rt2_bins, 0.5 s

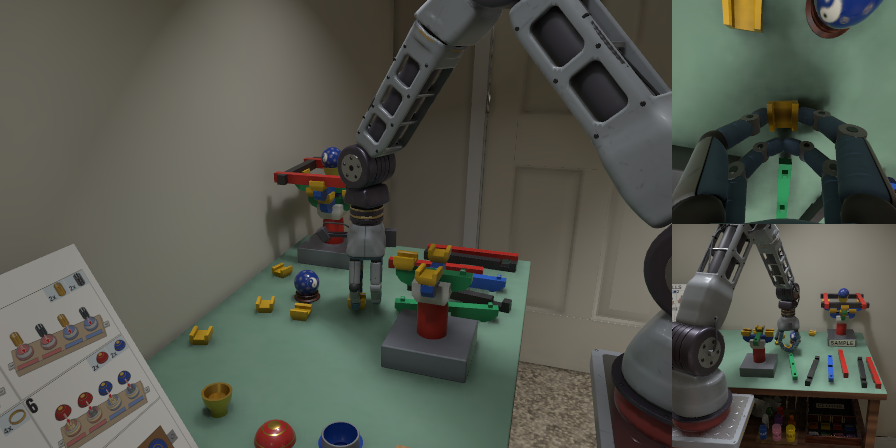R 780 -201 811, 0 0 -100, 25 -97 0, 26, tips 18 -21 146, 18 21 146, -18 5 141, -18 -7 141. Base. Camera 494 672 1263, 35 -88 -32, -93 -36 -2

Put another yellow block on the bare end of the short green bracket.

0 108 137 207 129 128 113 233 128 128 128 128 128 128 128 128 128 128 128 128 128 128 128
